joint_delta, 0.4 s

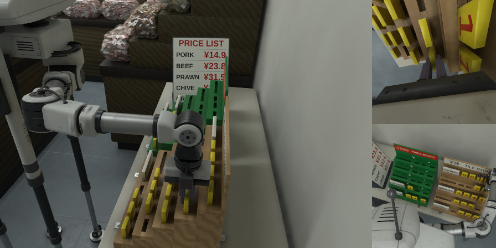R joints 77 99 -92 77 -81 90 -89, 720 -367 207, 1 0 -100, 100 0 1, 11. Torso joints 685. Base. Camera 761 -900 783, -8 84 -54, 99 11 3

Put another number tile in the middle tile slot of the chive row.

R495540530477531543490489
